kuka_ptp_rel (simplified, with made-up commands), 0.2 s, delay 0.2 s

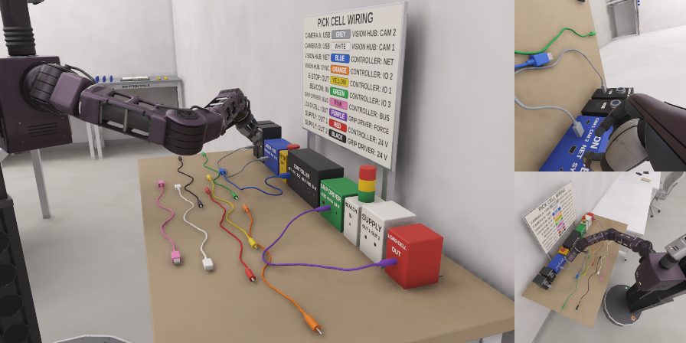R joints 58 54 -56 95 65 -49 -42, 609 -229 110, 55 -25 -80, 42 91 0, 12, tips 13 22 104, 13 57 105, 5 37 62, -9 34 55, -18 33 50. Torso joints 660. Base. Camera -237 -1188 417, 63 71 -30, 74 -67 -2

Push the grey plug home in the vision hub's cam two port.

PTP_REL {A1 0.07, A2 -1.31, A3 -0.23, A4 -0.97, A5 -0.85, A6 0.06, A7 0.31}
GRIP(11.6)
